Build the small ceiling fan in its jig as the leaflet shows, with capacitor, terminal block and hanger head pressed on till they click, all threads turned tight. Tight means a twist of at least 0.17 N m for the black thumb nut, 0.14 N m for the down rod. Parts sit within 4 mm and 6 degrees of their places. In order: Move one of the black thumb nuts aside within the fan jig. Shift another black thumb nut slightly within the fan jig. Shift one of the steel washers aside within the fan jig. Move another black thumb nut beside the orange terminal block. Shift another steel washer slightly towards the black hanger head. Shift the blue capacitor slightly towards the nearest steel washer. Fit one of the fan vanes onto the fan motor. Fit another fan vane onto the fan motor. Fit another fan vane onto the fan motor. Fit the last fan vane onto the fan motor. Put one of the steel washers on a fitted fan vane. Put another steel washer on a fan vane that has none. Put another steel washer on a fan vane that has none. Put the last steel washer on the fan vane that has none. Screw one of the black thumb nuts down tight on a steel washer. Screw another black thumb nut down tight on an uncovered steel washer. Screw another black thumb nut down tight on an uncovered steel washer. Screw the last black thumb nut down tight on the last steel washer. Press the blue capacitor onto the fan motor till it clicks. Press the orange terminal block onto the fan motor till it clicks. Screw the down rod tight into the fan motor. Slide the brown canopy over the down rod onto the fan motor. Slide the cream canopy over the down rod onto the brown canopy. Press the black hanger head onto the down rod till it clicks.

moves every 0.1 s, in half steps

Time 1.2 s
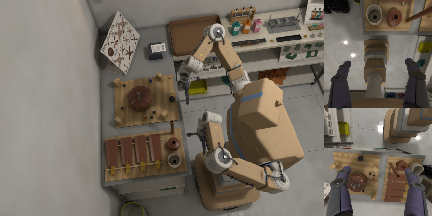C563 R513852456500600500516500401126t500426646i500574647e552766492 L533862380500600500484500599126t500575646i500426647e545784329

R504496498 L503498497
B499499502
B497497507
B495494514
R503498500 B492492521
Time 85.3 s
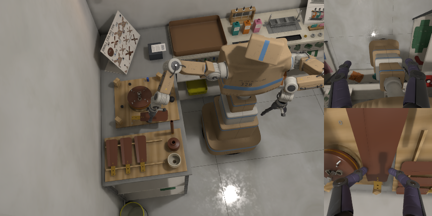C563 R453906445473596510493508401050t500466646i500533647e496819483 L659902441500600500401500489126t500575646i500426647e710814448

R536496566500560500500e509478514
R540498564500558500500e510480516
R541500562500556500500e511480515
R542502558500554500500e508484518
R532500539498538499500
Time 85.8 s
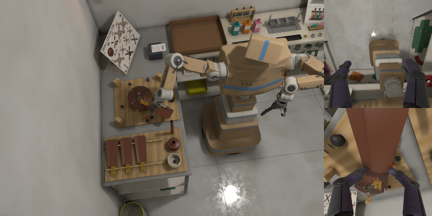C563 R464906461481596522443507418050t500466646i500533647e499813489 L659902441500600500401500489126t500575646i500426647e710814448

R518502521500518497500
R508506509501506498500
R505506504
R502502501
hold
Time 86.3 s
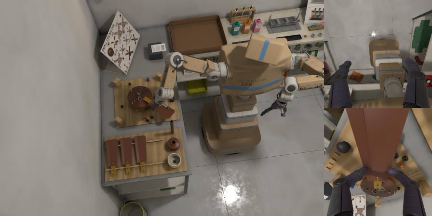C563 R466908464484596523436508423050t500466646i500533647e498814490 L659902441500600500401500489126t500575646i500426647e710814448

hold
R503496503
hold
R503496503503500503500
R502496501506498505500
R503496500505498507500
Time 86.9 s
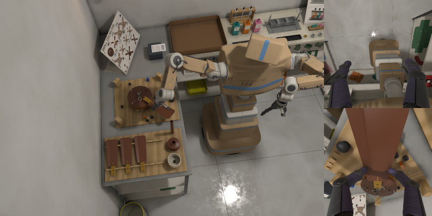C563 R466908464482595525437509423050t500466646i500533647e498814488 L659902441500600500401500489126t500575646i500426647e710814448

R504496501505500507500
hold
R502496501502500501500
hold
hold
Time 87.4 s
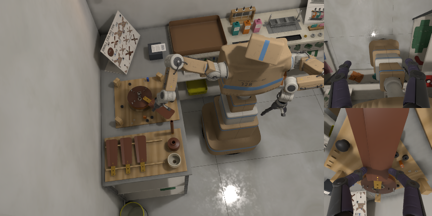C563 R466908463479594528437509423050t500466646i500533647e499814487 L659902441500600500401500489126t500575646i500426647e710814448

R502500504
R503504503502500501500
R503506503
R503506503
R503506503
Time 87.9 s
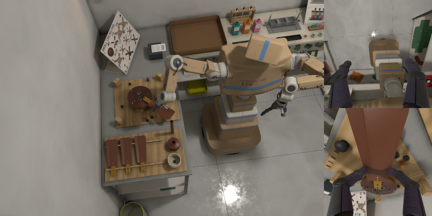C563 R466910464479594528437509423050t500466646i500533647e498815486 L659902441500600500401500489126t500575646i500426647e710814448

R502506501
hold
hold
hold
R502498504498500499500
